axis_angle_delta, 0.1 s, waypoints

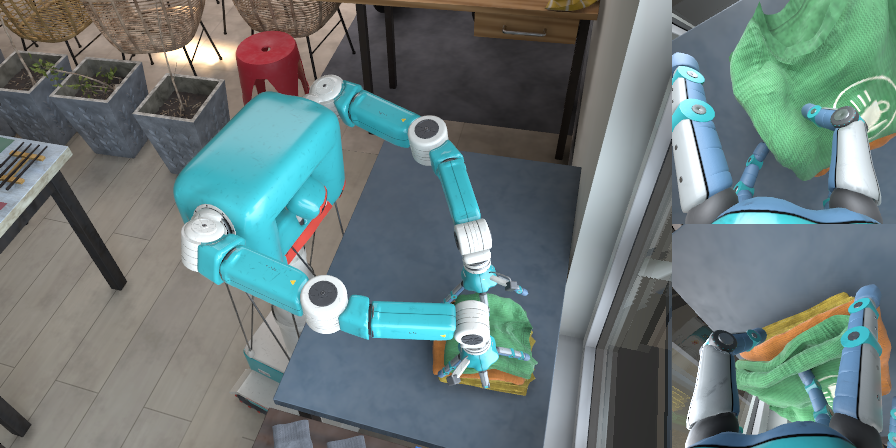R 656 -157 98, 10 15 -98, -56 83 7, 54, tips 0 -34 123, 89 0 115, 0 34 123, -96 0 108. L 596 3 100, 19 -5 -98, 51 -85 14, 55, tips 0 34 123, 96 0 109, 0 -34 123, -97 0 108. Base. Camera 851 -841 1369, -41 53 -74, 86 50 -12

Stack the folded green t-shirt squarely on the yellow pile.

right position: 0.1 -0.5 2.0; rotation: 0.55 -0.71 0.43 0.6; gripper: 5.5; thumb: 0.0 0.0 0.0; index: 0.3 0.0 -0.3; middle: 0.0 0.0 -0.1; ring: 0.0 0.0 0.0
left position: -0.3 0.4 2.0; gripper: 5.4; thumb: 0.0 0.0 0.0; index: 0.0 0.0 0.0; middle: 0.0 0.0 0.0; ring: 0.1 0.0 0.0
base: 0.0 0.0 0.0
